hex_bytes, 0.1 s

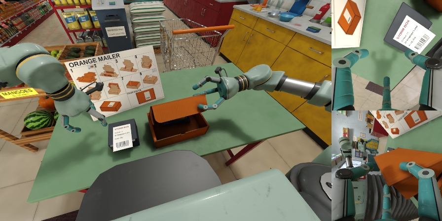R 131 347 360, -95 29 -13, 31 93 -19, 68, tips 0 -42 146, 36 21 147, -37 22 147. L -283 385 268, 1 100 9, 96 1 -27, 91, tips 0 54 146, 47 -27 147, -46 -27 146. Base. Camera 549, 0 77 64, 100 0 0

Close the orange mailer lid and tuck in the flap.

7A08858247CA8206FE8448008008008008008008008008007FB8067FC8008008005B1800800800800800800800800800800800800
